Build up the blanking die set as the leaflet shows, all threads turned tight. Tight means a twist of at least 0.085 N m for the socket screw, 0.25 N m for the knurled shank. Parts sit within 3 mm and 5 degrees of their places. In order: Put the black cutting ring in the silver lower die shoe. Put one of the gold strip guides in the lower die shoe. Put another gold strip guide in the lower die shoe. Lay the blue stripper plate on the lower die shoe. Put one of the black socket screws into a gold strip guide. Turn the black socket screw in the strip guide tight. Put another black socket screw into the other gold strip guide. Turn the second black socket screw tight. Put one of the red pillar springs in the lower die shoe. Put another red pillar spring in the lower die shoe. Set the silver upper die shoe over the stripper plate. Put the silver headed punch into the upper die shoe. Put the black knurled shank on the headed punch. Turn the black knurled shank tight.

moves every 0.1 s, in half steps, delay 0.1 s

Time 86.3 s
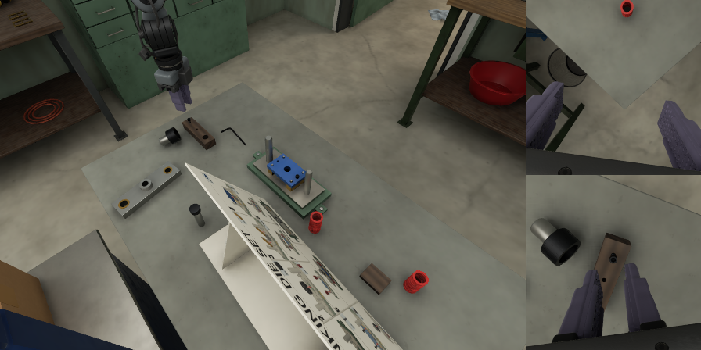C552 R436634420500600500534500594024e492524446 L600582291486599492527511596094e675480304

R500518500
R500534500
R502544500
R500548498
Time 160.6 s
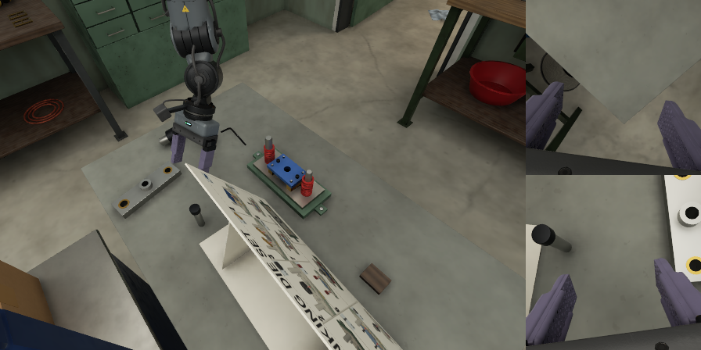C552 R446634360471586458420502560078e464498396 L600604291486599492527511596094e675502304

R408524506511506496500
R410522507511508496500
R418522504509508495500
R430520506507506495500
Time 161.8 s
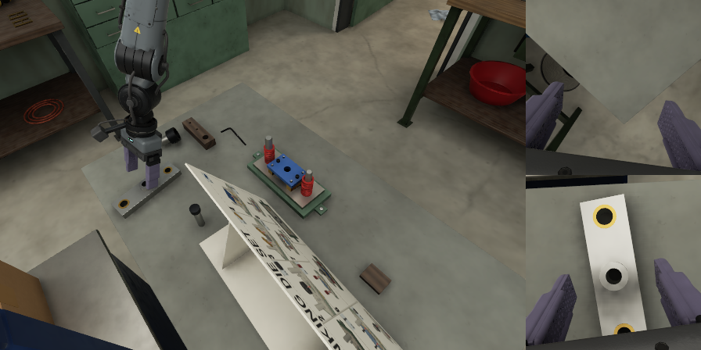C552 R415645362474592470425500566078e465513403 L600604291486599492527511596094e675502304

R495546493
R498540498
R500526498
R500512500
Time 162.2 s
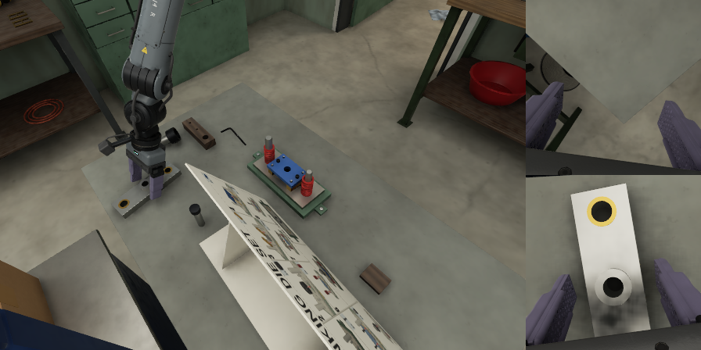C552 R415654360473591470425500566078e467525405 L600604291486599492527511596094e675502304

hold
R500500500
R500500500500500500460
R500500500498500500460
R500500500498500500460
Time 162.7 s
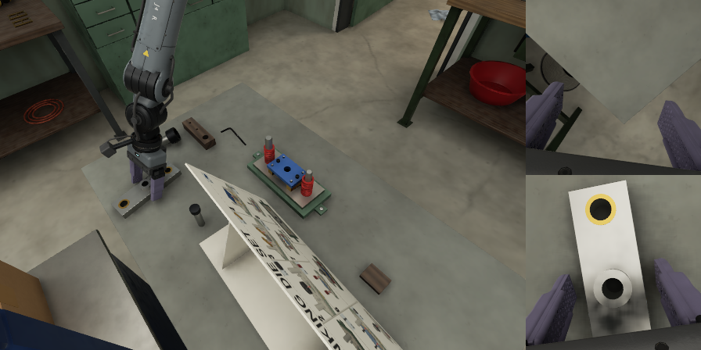C552 R414655360473591469424500566078e467527406 L600604291486599492527511596094e675502304

R500500500
hold
R500500500502502500460
R500500500502502500460
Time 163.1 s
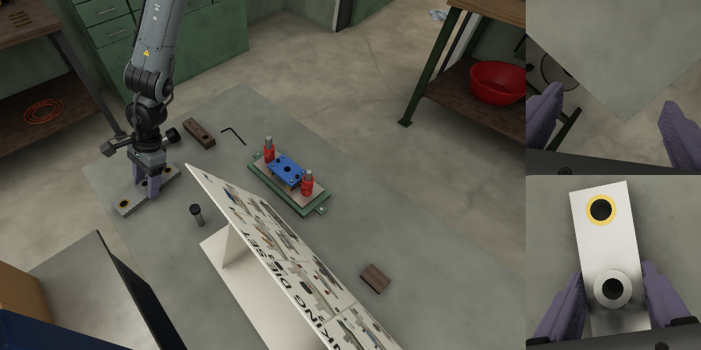C552 R414655360473591469425500566054e468527406 L600604291486599492527511596094e675502304

R500500500500500500490
R500500500500500500490
R500500500500500500490
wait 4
R500496500 L500496500
R500486500e500486500 L500486500e500486500
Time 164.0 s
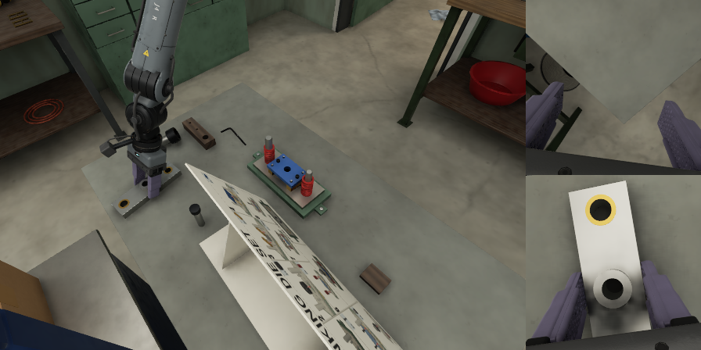C552 R415655360473591469425500566054e468527406 L600604291486599492527511596094e675502304

R498468500e500470500 L500472500e500470500
R492448497e498450500 L498458500e500458500
R489432494e494436497 L494448499e502452500
R494428499e490424496 L496446499e502452500
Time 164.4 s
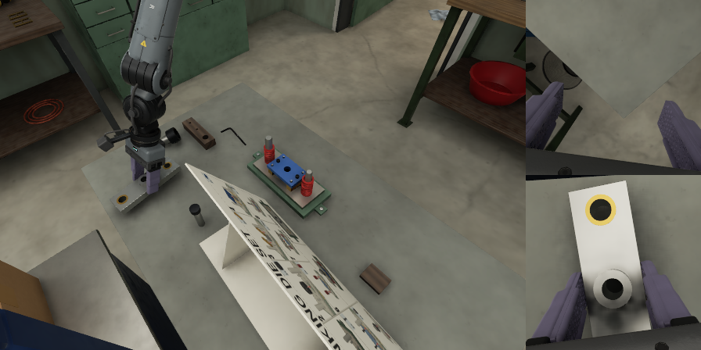C552 R415648360473591469425500566054e468522406 L600596291486599492527511596094e675496304

R498446500e494442497 L498462498e500462500
R498458500e498458500 L498468500e500468500
R498460500e500462500 L498468500e498468500
R496452499e498454500 L498462500e500460500
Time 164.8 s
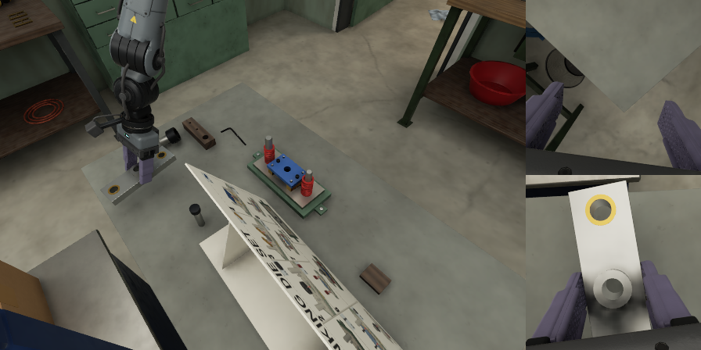C552 R415638361473591469425500566054e467511406 L600587291486599492527511596094e675487304

R496452499e498452500 L498462500e500460500
R496454499e498456498 L496464499e500464500
R496458499e500460500 L498466500e498464500
R496466499e502470502 L498474500e498468500
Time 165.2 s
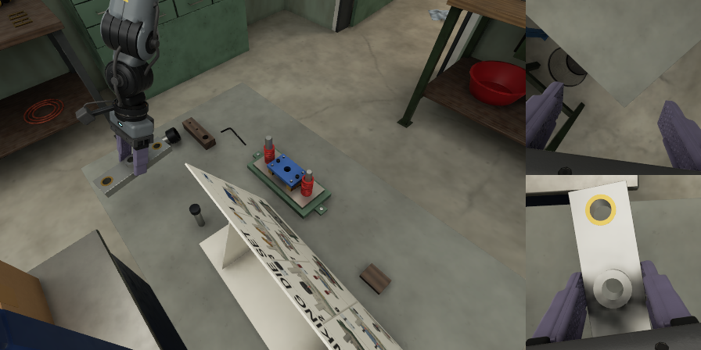C552 R415630361473591469425500566054e467503405 L600579291486599493527511596094e675478304

R498480500e502482502 L498488500
hold
hold
L496498499
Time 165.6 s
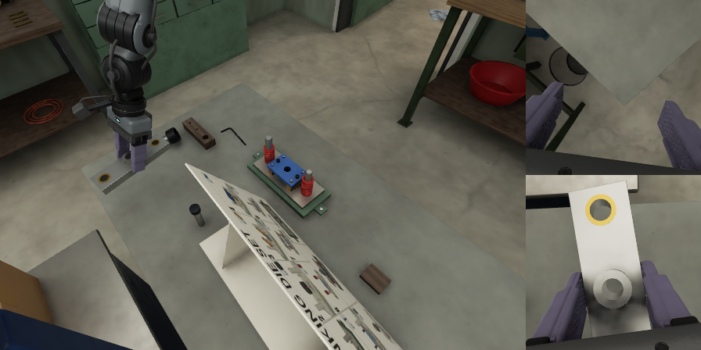C552 R415628360473591469425500566054e468500406 L600577291486599492527511596094e675474304

hold
R496488501
R498472502
R500450500500502500500
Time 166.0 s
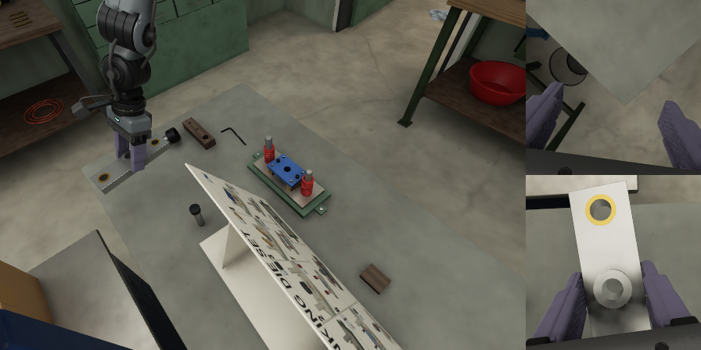C552 R415627361473591469425500566054e467500406 L600577291486599492527511596094e675474304

R511426496500514498500
R531414495501532492500
R562418494504548489500
R584430494506558487500
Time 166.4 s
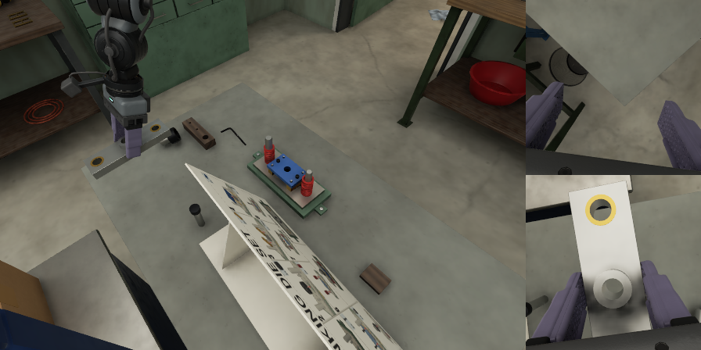C552 R420612360472593475438502578054e464482401 L600577291486599492527511596094e675474304

R601446493506562489500
R605460494506562491500
R609472492503562494500
R613480491505564497500
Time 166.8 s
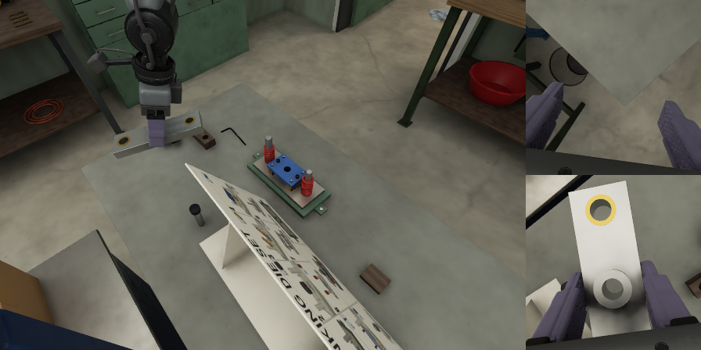C552 R442603359471595493480501598054e465467395 L600577291486599492527511596094e675474304

R617488490504564499500
R615494489504564501500
R613504491505564505500
R609512490505562507500e530674503
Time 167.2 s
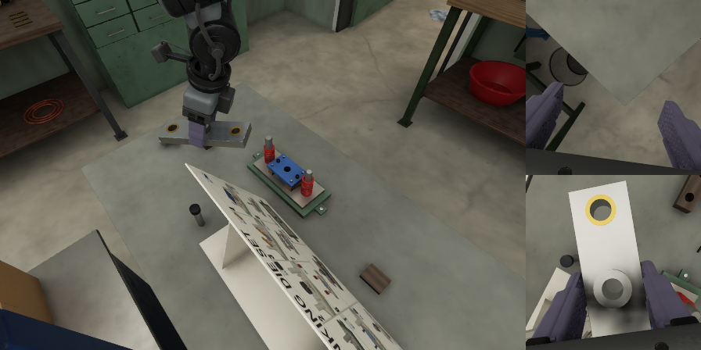C552 R467601357471595511530498595054e464481399 L600577291486599492527511596094e675474304

R587516489503548505500e527612470
R557516489501532504500e515542448
R536516494503524507500e509512439
R537516496503522505500e509504439
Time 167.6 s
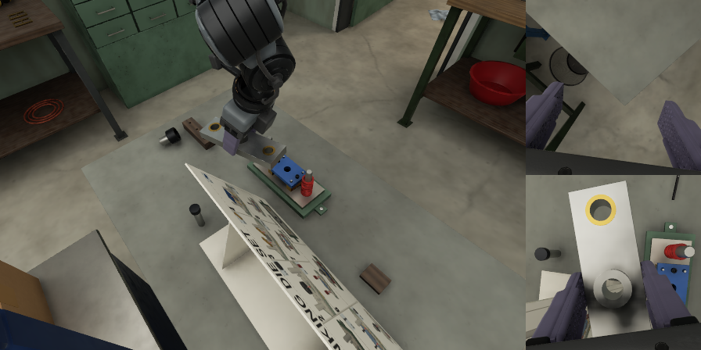C552 R483606355472593522560499580054e469506394 L600577291486599492527511596094e675474304

R537516496503524505500e512506441
R533532496503524507500e517520446
R529554495503522507500e525534448
R521554497501514504500e523528459
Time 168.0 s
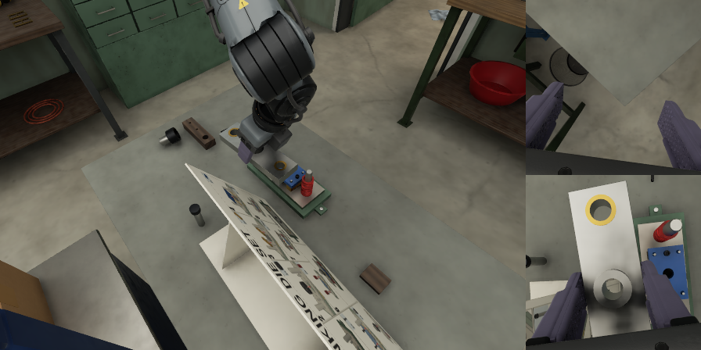C552 R491615354473592530573500568054e472509382 L600577291486599492527511596094e675474304

R509536497e515512474
R498512498e506502487
R498498498e501500494
Re500498498
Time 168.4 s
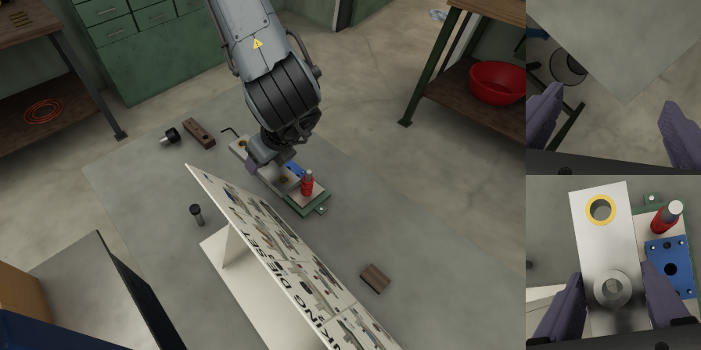C552 R493623354473591531576500565054e475513375 L600577291486599492527511596094e675474304

hold
hold
R509492508
R523492518
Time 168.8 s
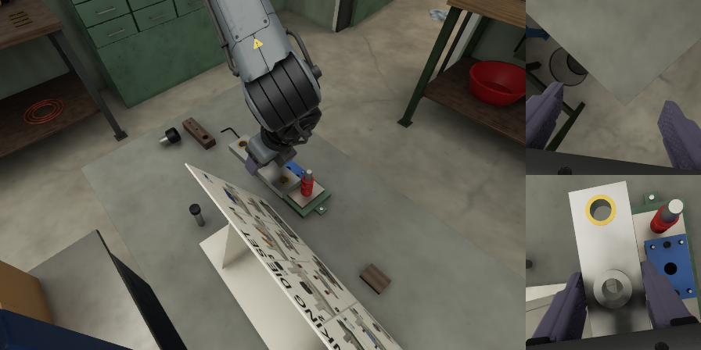C552 R493623354473591531576501565054e475513375 L600577291486599492527511596094e675474304

R537494531
R545496536e505508497
R545496536e504502489
R541496533e506504489
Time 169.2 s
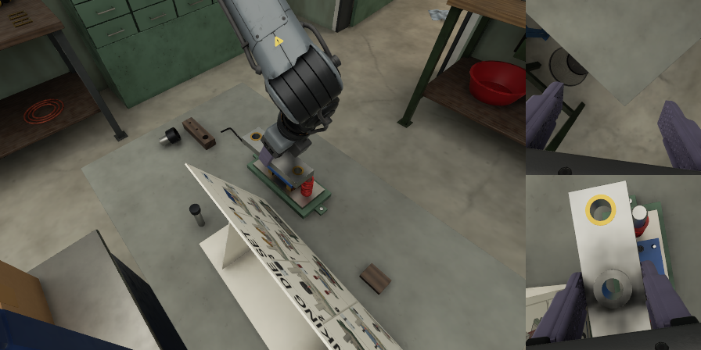C552 R502623362473591531576501565054e476514376 L600577291486599493527511596094e675474304

R528498523
R516502515502500500500
R507500505
hold
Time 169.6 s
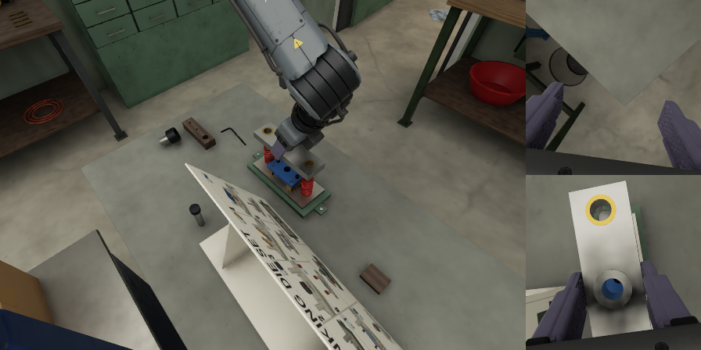C552 R507625366473591531576500565054e477516375 L600577291486599492527511596094e675474304

hold
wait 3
R496492497
hold
hold
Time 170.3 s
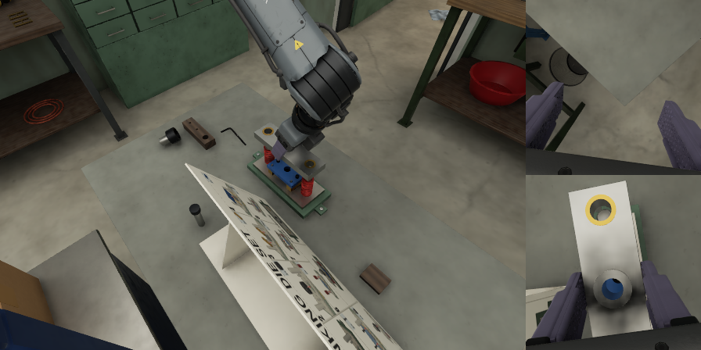C552 R507625366473591531576500565054e477516374 L600577291486599492527511596094e675474304

hold
R500502498
R500508500
R500504500
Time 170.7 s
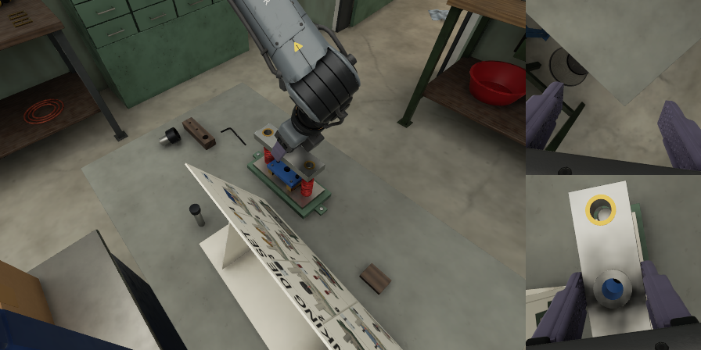C552 R507626366473591531576500565054e477516374 L600577291486599492527511596094e675474304

hold
hold
R500504498
R500516498
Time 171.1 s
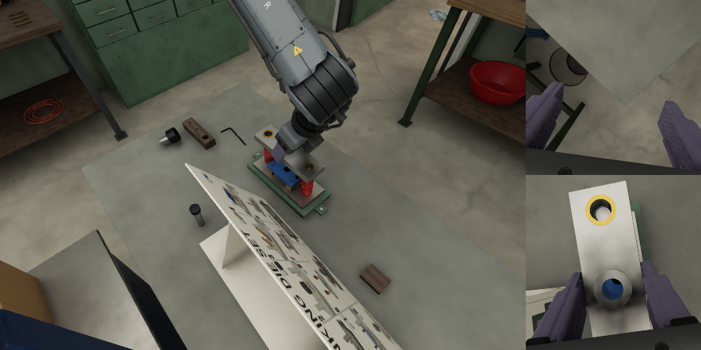C552 R507627366473591531576500565054e478517374 L600577291486599492527511596094e675474304

R498520498
R498518498
R498514498
R498508498
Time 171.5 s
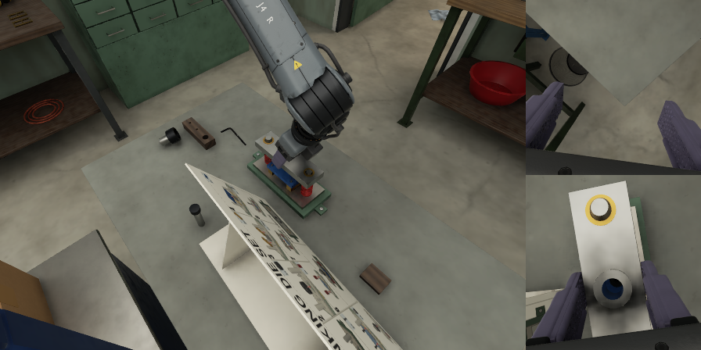C552 R507633366473591531576500565054e480520374 L600577291486599492527511596094e675474304

hold
hold
R498502500500500500510
R498502500500500500508
hold
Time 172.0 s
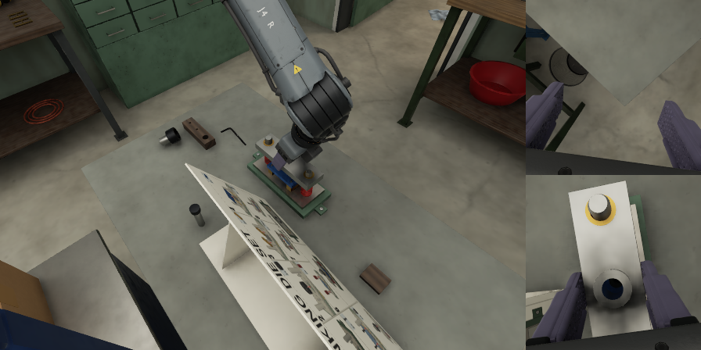C552 R508635366473591531576500565054e480521374 L600577291486599492527511596094e675474304

hold
hold
hold
hold
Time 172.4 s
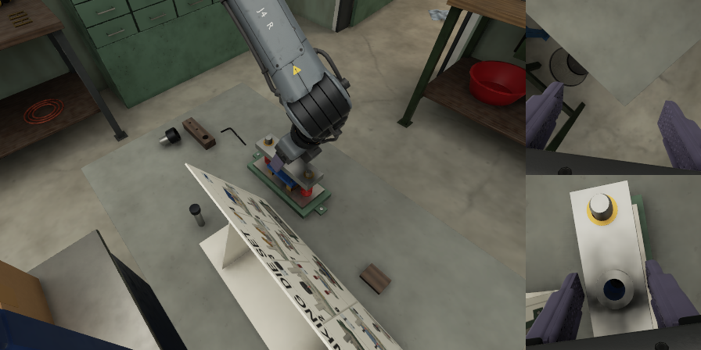C552 R507635366473591531576500565062e480521374 L600577291486599492527511596094e675474304

hold
hold
hold
R502500500
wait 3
R500474500
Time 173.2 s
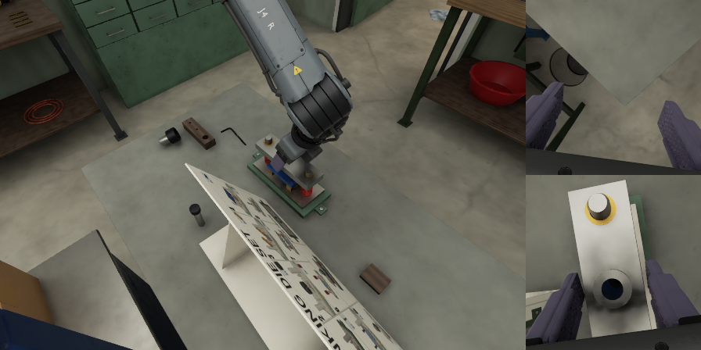C552 R508635366473591531576500565062e481521374 L600577291486599492527511596094e675474304

R498450500498494498486
R483438491493474493500
R468436484490450488500
R453440480488434490500
